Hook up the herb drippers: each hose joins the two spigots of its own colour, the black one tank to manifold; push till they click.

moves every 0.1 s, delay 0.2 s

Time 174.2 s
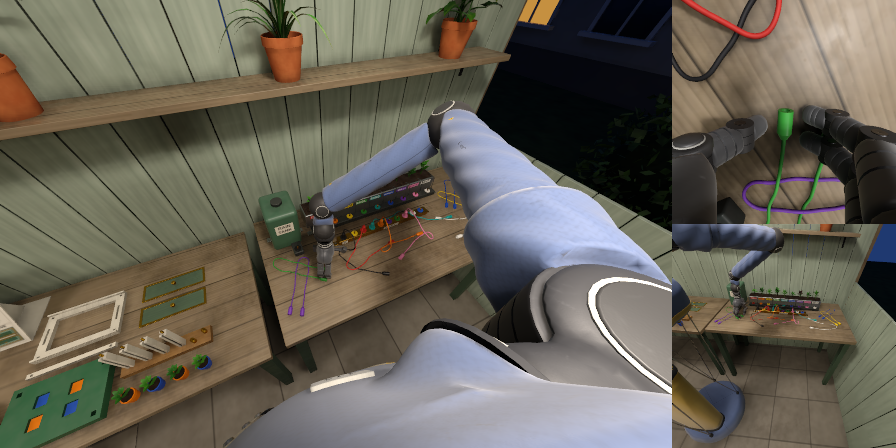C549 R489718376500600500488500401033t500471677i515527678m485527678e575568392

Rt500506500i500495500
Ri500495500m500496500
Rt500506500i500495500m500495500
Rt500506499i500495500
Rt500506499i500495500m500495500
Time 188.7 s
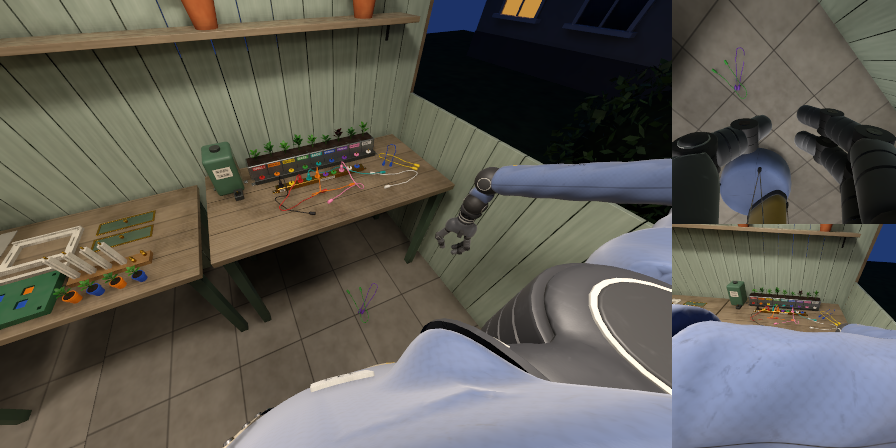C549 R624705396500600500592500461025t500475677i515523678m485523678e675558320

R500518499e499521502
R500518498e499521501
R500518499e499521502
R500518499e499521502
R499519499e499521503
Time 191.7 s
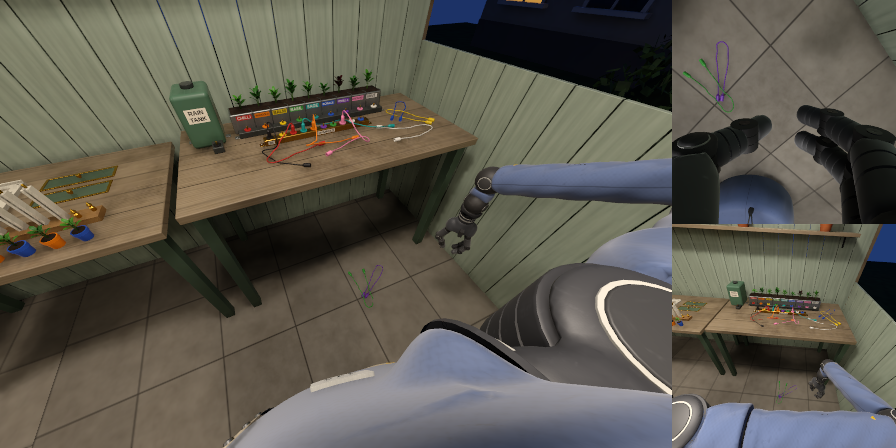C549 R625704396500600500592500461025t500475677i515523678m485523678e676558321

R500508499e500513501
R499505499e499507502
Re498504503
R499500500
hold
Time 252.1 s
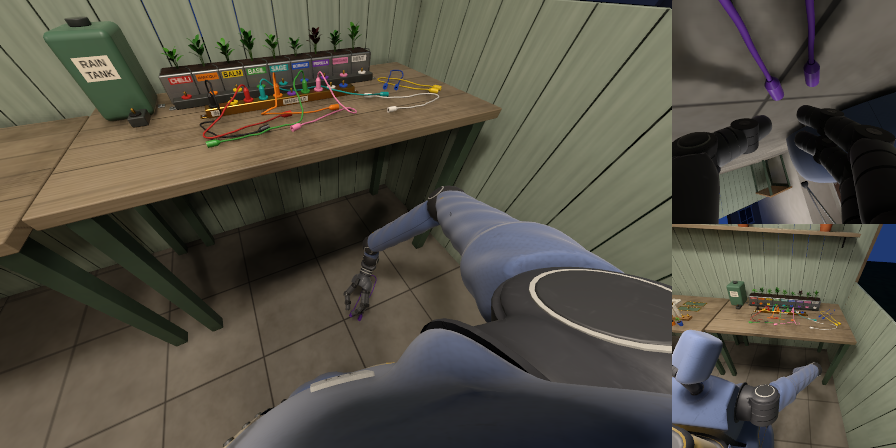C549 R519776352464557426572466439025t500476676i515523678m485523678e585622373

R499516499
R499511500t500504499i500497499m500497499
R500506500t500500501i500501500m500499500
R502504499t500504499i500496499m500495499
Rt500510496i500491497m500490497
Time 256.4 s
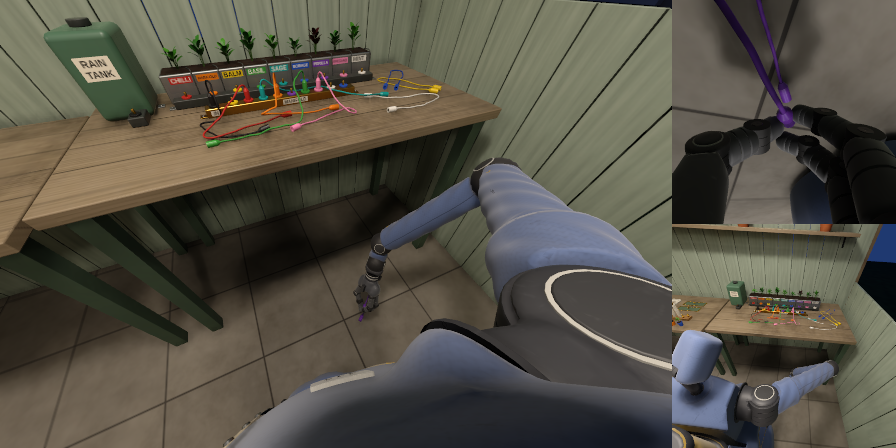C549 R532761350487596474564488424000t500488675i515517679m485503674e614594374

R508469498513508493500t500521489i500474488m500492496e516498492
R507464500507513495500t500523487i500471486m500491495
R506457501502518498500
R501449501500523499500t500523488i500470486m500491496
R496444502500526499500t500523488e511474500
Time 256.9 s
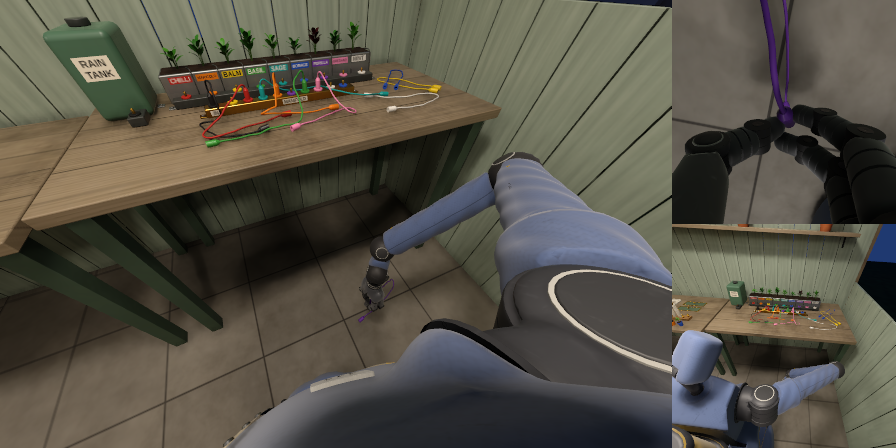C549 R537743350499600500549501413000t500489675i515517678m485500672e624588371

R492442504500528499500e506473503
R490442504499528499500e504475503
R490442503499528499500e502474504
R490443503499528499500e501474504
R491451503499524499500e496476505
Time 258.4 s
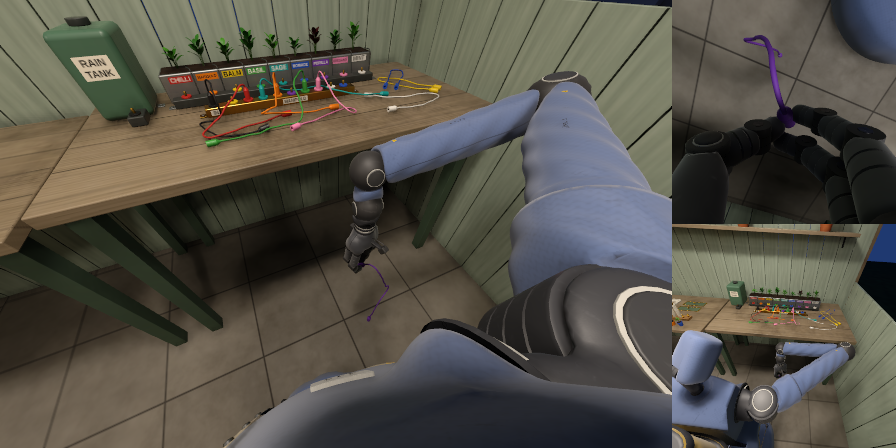C549 R516660350499600501420500440000t500489675i515517678m485499673e612544382

R462455491499528500500e462469510
R461453491500529500500
R462454490500528500500i500469485
R462454490499528500500
R462454491499527500500e467467500
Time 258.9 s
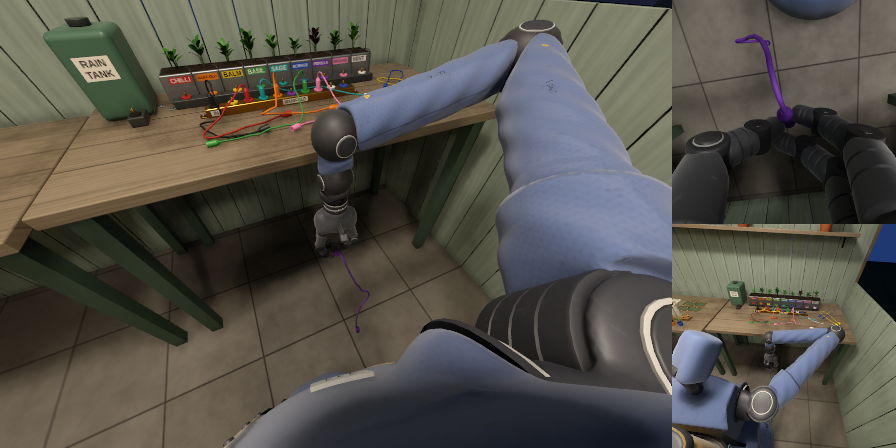C549 R496635345500600501400500490000t500490675i515517678m485499673e589525388

R462454491500524500500e466465498
R463455490500518500500e468468496
R465458490499512500500e472472495
R469464492499507500500e479468492
R475469494e484457485
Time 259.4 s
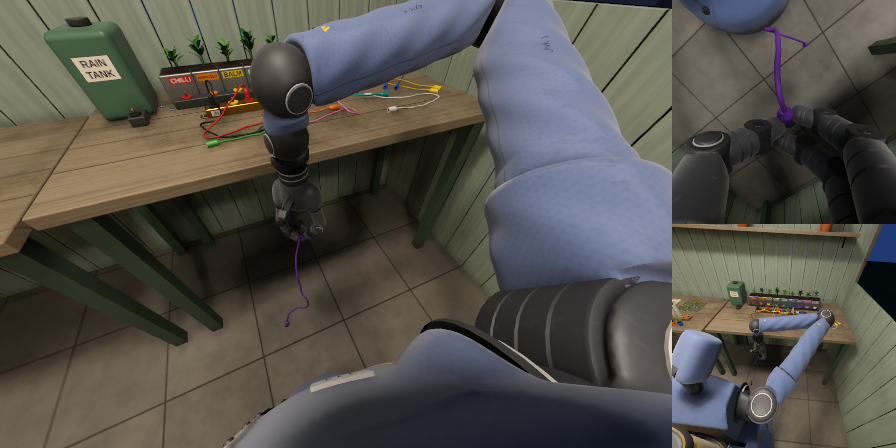C549 R476610340500600500405500532000t500489675i515516678m485499673e569506386

R482477495e491459483
R487483496500500501500e495471486
R492490498t500521490i500470486m500493497e500487493
Rt500515493i500474488m500497498
Rt500510496i500479491m500501500
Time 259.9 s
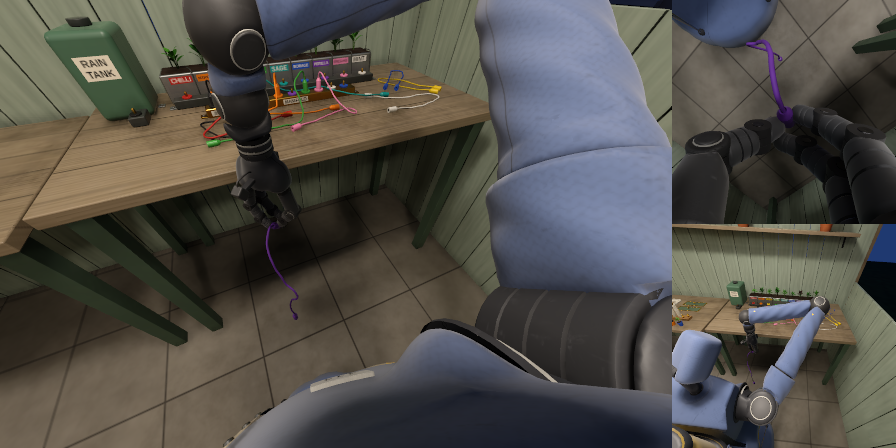C549 R465598337500600500407500536000t500489675i515516678m485499673e562487379

Rt500508497i500481492m500503501
hold
hold
hold
R500499498
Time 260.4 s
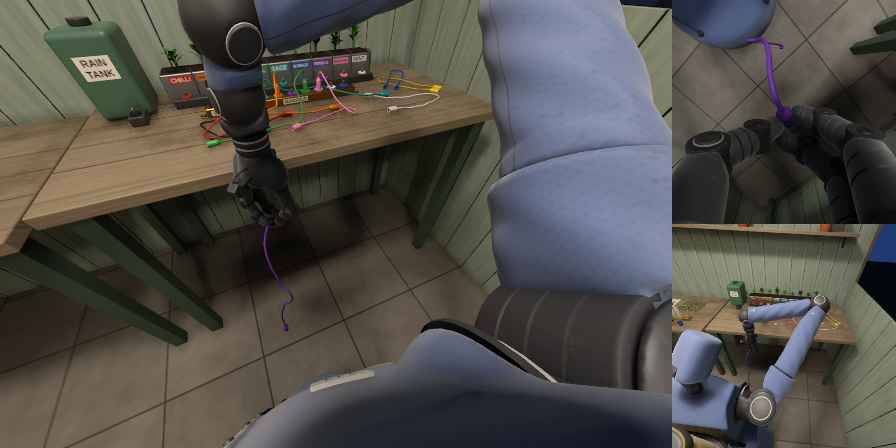C549 R465597337500600500407500536000t500488676i515516678m485502674e562487379

hold
hold
R499499499
hold
hold
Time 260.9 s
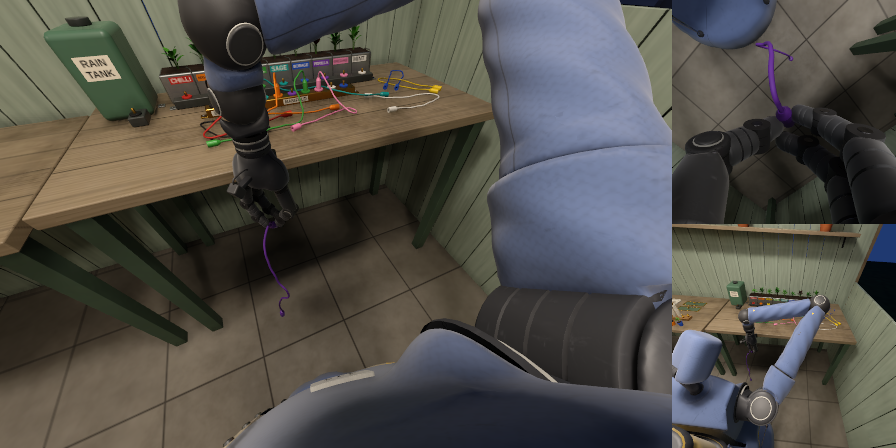C549 R465597337500600500407500536000t500488676i515516678m485502674e562487379

hold
hold
hold
hold
hold
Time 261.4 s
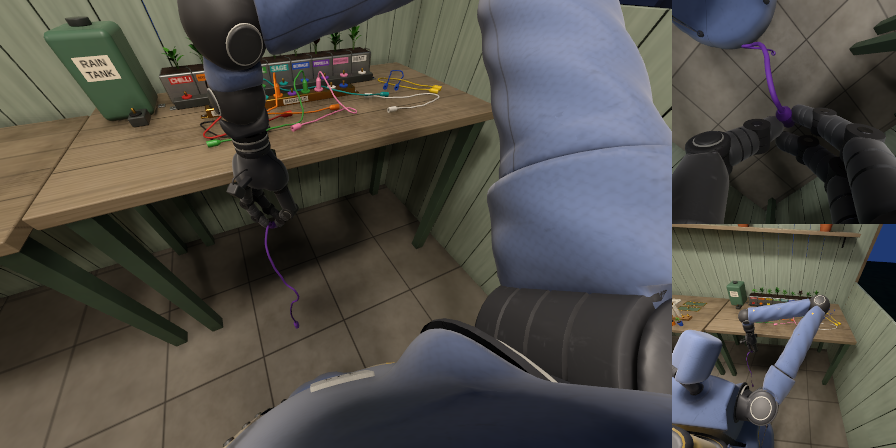C549 R465597337500600500407500536000t500488676i515516678m485502674e562487379

hold
hold
hold
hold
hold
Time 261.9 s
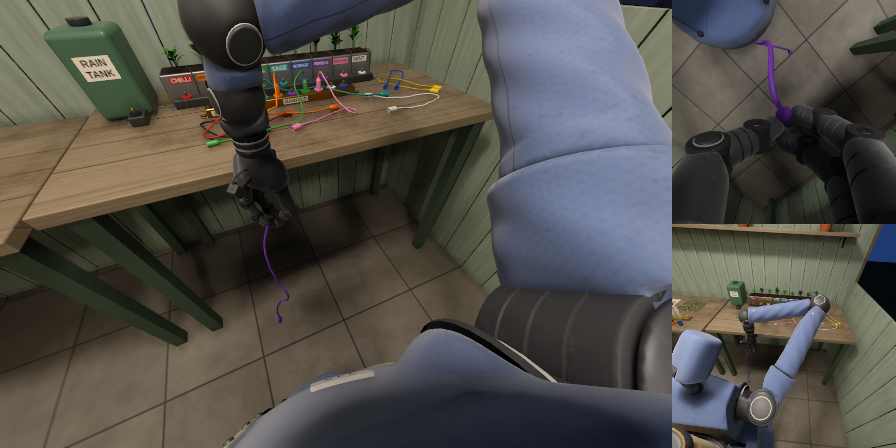C549 R465597337500600500407500536000t500488676i515516678m485502674e562487379

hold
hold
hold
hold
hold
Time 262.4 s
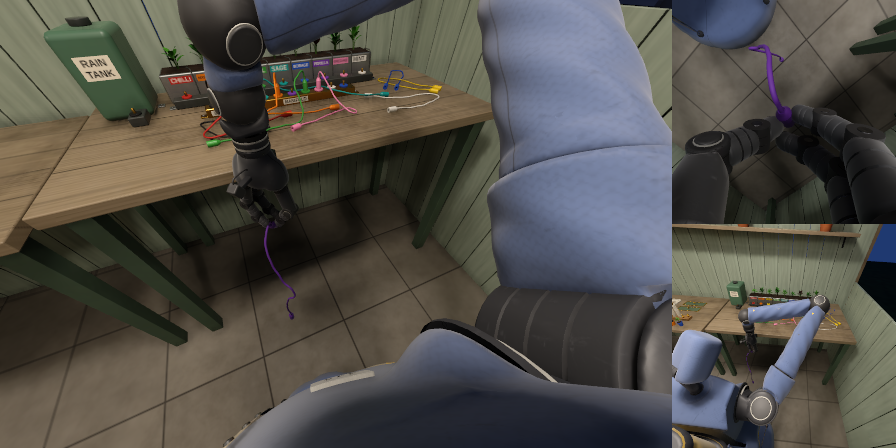C549 R465597337500600500407500536000t500488676i515516678m485502674e562487379

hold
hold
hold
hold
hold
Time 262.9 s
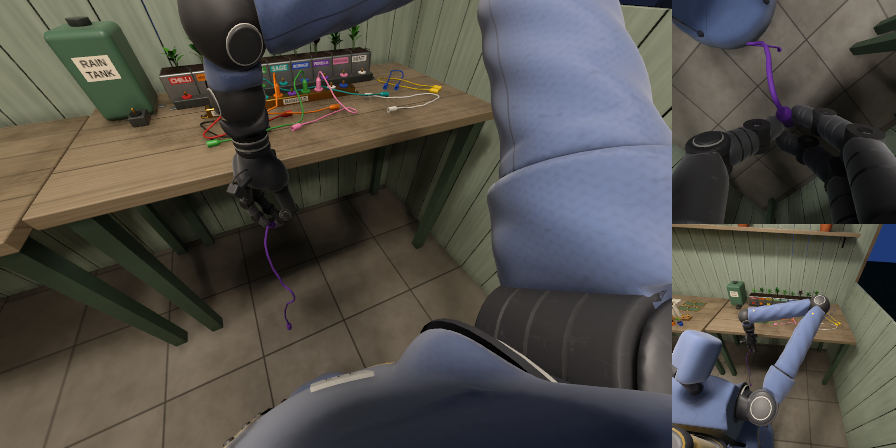C549 R465597337500600500407500536000t500488676i515516678m485502674e562487379

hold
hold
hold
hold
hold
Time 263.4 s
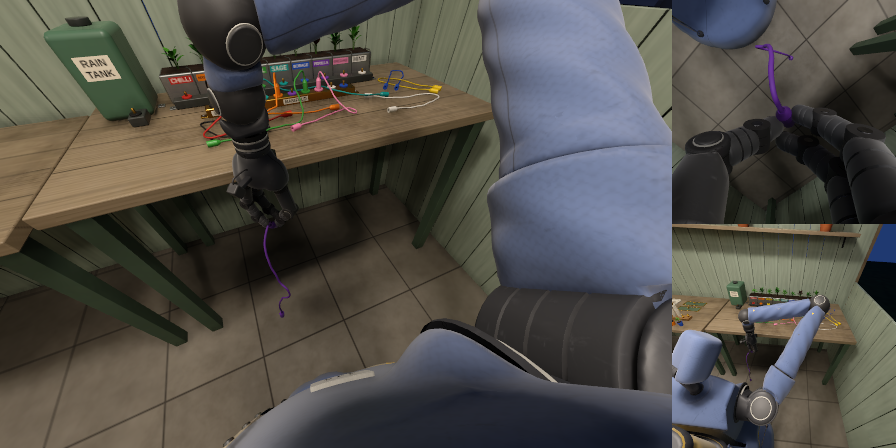C549 R465597337500600500407500536000t500488676i515516678m485502674e562487379

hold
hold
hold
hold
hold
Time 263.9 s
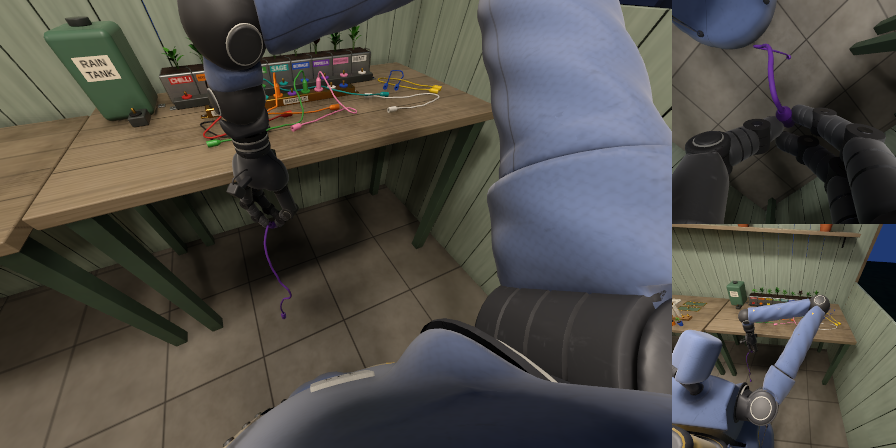C549 R465597337500600500407500536000t500488676i515516678m485502674e562487379

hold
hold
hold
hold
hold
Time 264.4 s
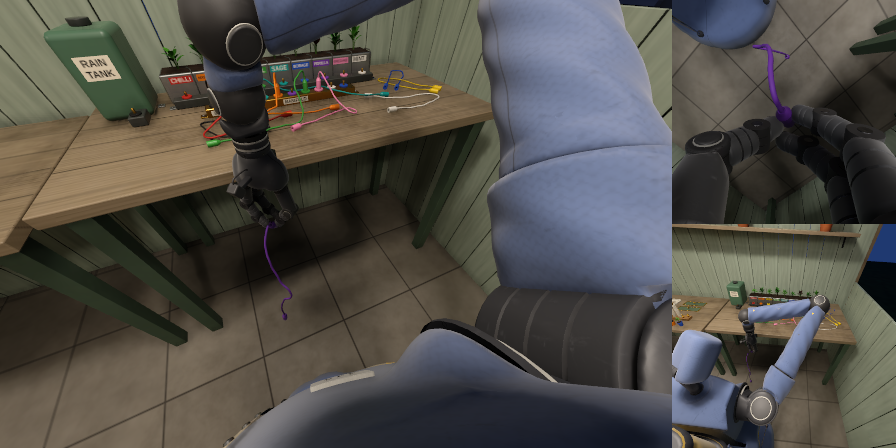C549 R465597337500600500407500536000t500488676i515516678m485502674e562487379

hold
R500498499
R500496499
R499492499e501494500
R499489499e500490501
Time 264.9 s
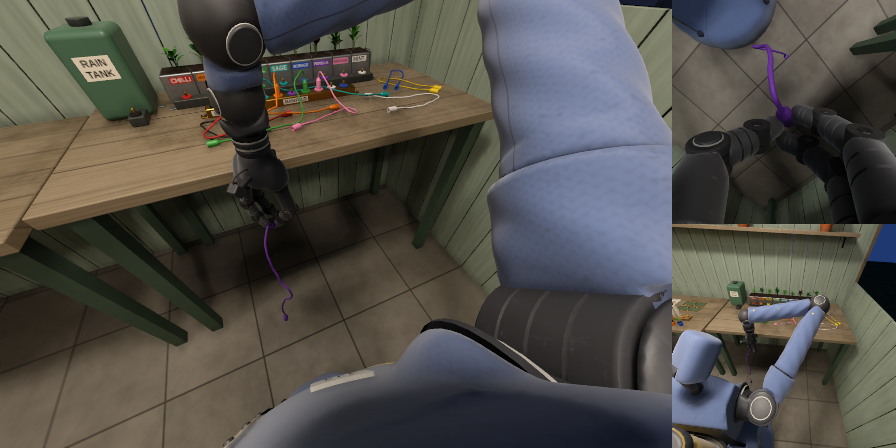C549 R465597337500600500407500536000t500488676i515516678m485502674e562487379

R499486499e501488501
R500484499e502487501
R500480499e502484501
R500478498e501482501
R499475498e502480500
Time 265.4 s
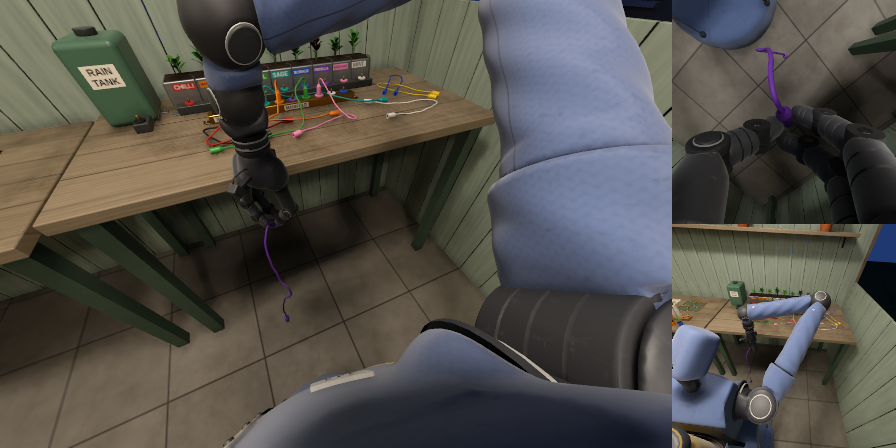C549 R465597337500600500407500536000t500488676i515516678m485502674e562486379

R499473499e503479499
R500474499e503479500
R500476499e502480501
R500478499e501481501
R499478499e501481501
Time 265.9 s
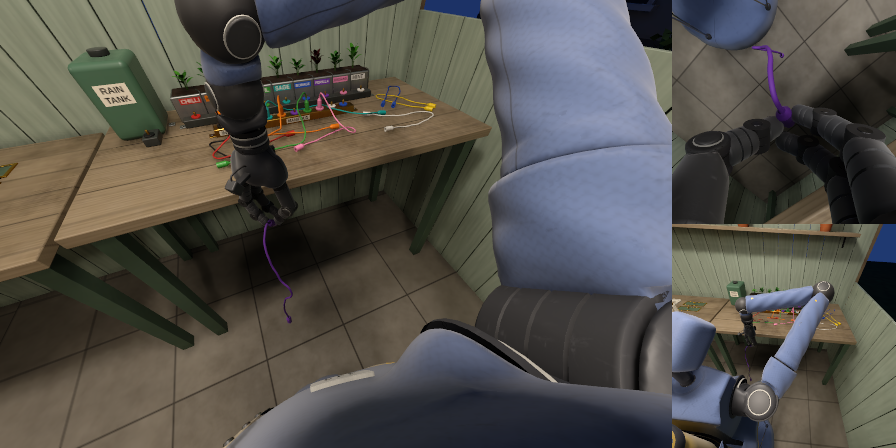C549 R465595337500600500407500536000t500488676i515516678m485502674e562485378

R499478499e501481501
R500478499e502481501
R500478499e502481501
R500477499e502480501
R499476498e502480500
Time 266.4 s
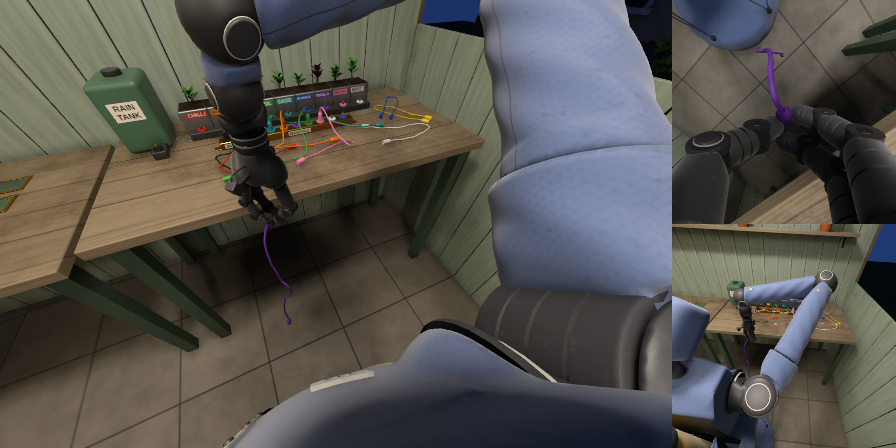C549 R465596337500600500407500536000t500488676i515516678m485502674e562485378

R499478498e502482501
R500478499e502481501
R500476499e502480501
R499477498e502481501
R499479498e501482501
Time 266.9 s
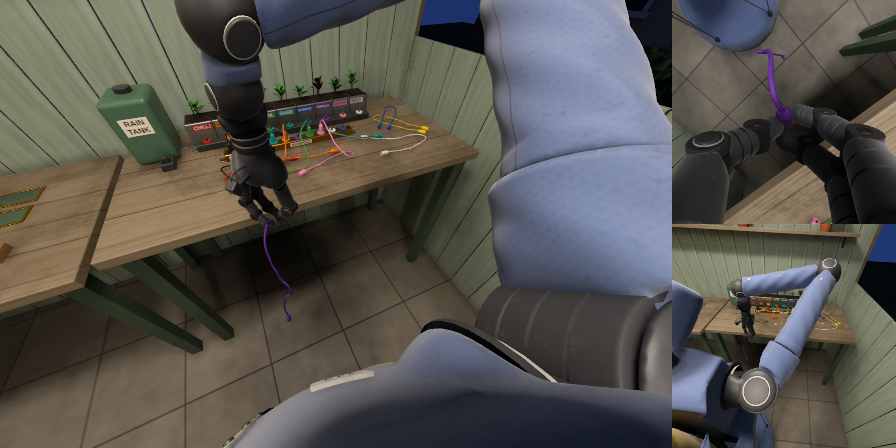C549 R465596337500600500407500536000t500488676i515516678m485502674e562485378

R500478499e502481501
R500477499e503480501
R500476499t500510496i500482493e502480501
R499478499e502481501
R499478499e502481501
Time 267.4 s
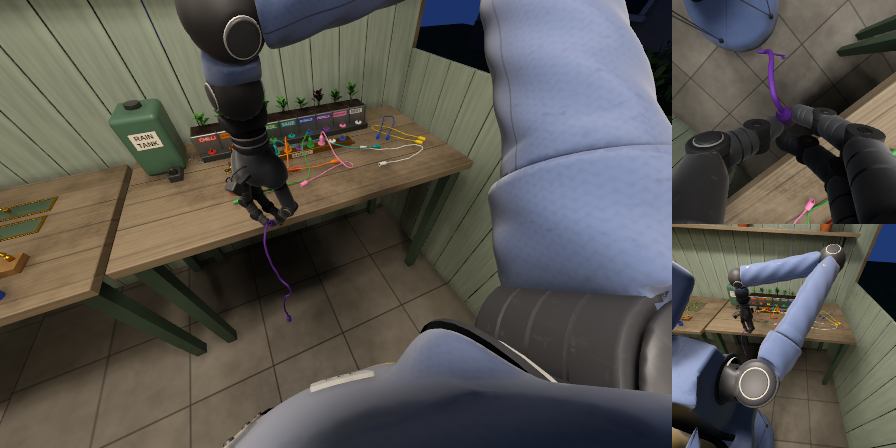C549 R465596337500600500407500536000t500488676i515516678m485502674e562485378

R499477498e502481501
R500476498e502480500
R500477498e502481501
R499477499e502481501
R499479499e502481501
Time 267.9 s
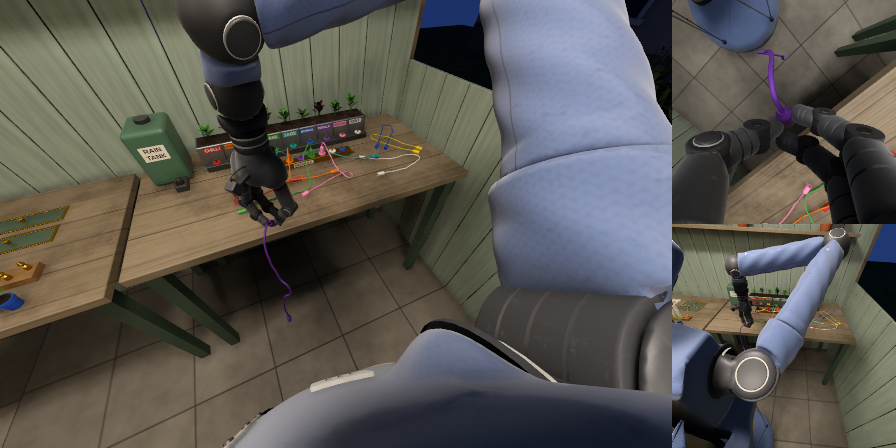C549 R465595337500600500407500536000t500488676i515516679m485502674e562485378

R500478499e502481501
R500476498e503480501
R499477498e502480501
R499477498e502480501
R499477499e502481501
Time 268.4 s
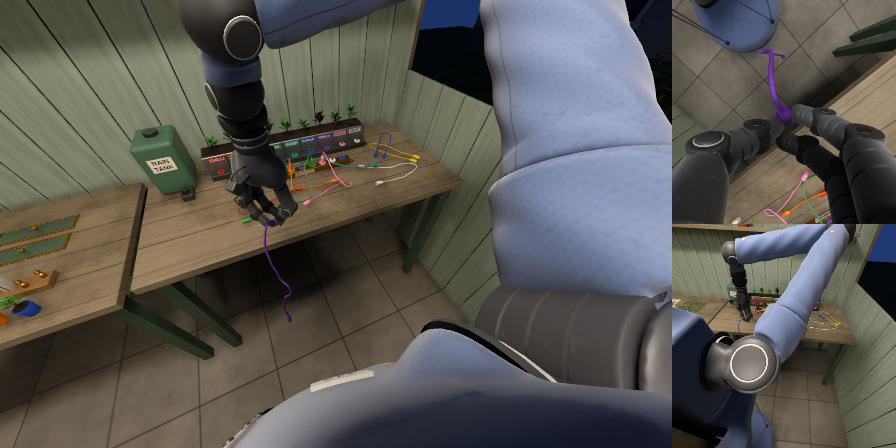C549 R465596337500600500407500536000t500488676i515516679m485502674e562485378

R500477499e503481501
R500477498e503481501
R499478498e502481501
R499481498e501482502
R499484499e501485502
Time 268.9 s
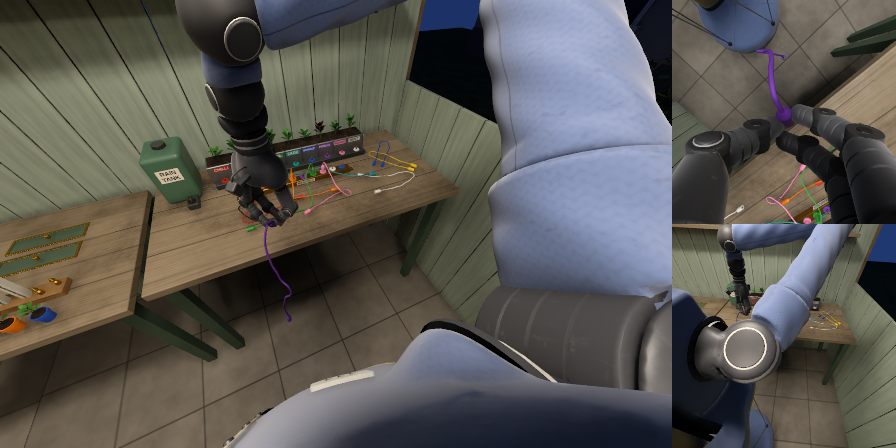C549 R465596337500600500407500536000t500488676i515516679m485502674e562485378

R499487499e502489502
R500491498e503494501
R500493498
hold
hold
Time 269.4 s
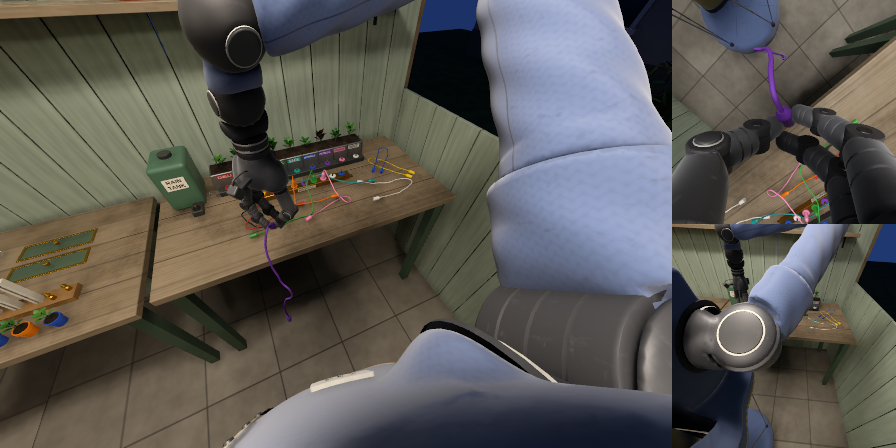C549 R465598337500600500407500536000t500488676i515516679m485502674e562487378

hold
hold
R499496498
R499492498e502495501
R500486499e502489502
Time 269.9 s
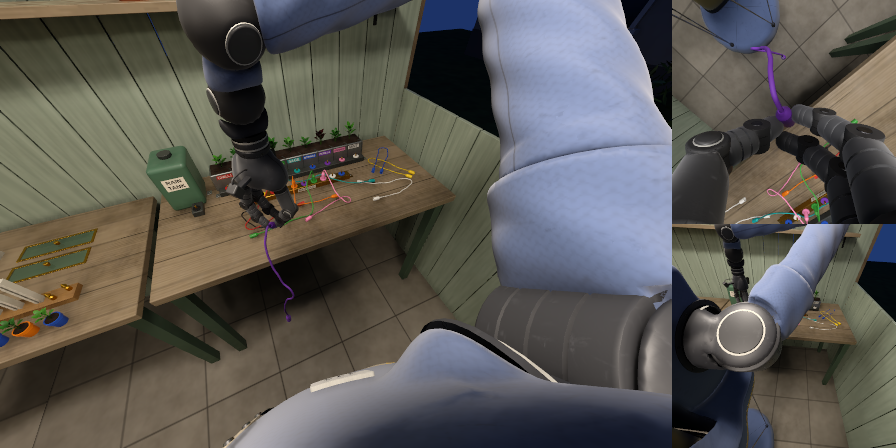C549 R465597337500600500407500536000t500488676i515516679m485502674e562486378

R500481499e502484502
R499477498e503481501
R499472498e504478499
R499471498e504478499
R500475498e503480500
